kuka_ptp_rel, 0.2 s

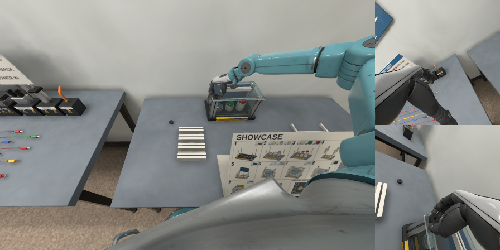R joints 109 57 -126 84 102 -30 -3, 576 -352 963, 0 -1 -100, 91 41 0, 20, tips 14 30 124, 24 64 125, 7 65 125. L joints 67 70 -18 118 77 -105 34, 423 378 1212, 0 0 -100, -100 0 0, 96, tips 15 12 123, 21 -106 124, 4 -106 125. Torso joints 341. Base. Head -20 52. Camera 127 -25 1390, 58 -21 -79, -34 -94 0

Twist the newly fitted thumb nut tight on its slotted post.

R: PTP_REL {A1 0.66, A2 0.51, A3 0.10, A4 5.17, A5 -21.07, A6 -2.82, A7 30.19}
R: GRIP(4.7)
R: SET_thumb({thumb_x 0.9, thumb_y -0.1, thumb_z 0.1})
L: PTP_REL {A1 0.03, A2 0.07, A3 0.07, A4 0.05, A5 0.10, A6 -0.03, A7 0.02}
